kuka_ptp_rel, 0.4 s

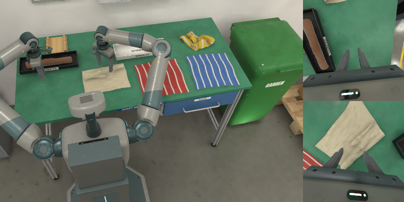R joints 125 28 -104 97 -61 89 -65, 575 -116 936, 3 0 -100, 76 65 2, 79. L joints 129 44 -100 103 -59 100 -30, 527 243 980, 0 0 -100, -100 0 0, 32. Torso joints 443. Base. Camera -653 -50 2195, 58 -18 -80, -23 -97 5

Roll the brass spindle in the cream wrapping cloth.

R: PTP_REL {A1 -1.28, A2 1.00, A3 2.16, A4 3.29, A5 -0.54, A6 0.37, A7 -11.98}
R: GRIP(89.9)
L: PTP_REL {A1 -0.08, A2 0.03, A3 -0.04, A4 0.11, A5 -0.07, A6 -0.11, A7 0.04}
SET_torso({t1 1.1})
